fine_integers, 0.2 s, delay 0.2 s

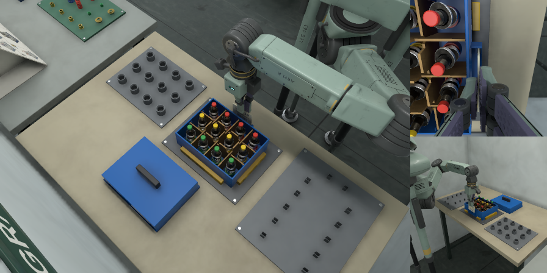R 500 -145 104, 1 9 -100, -99 13 0, 1. Base. Camera 973 79 890, -38 -29 -88, -57 82 -2
49992,-14515,10351,-20267,23099,911,100,0,0,0

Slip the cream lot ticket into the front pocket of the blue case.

50053,-13937,8578,-20699,23589,99,45,-15,23,1
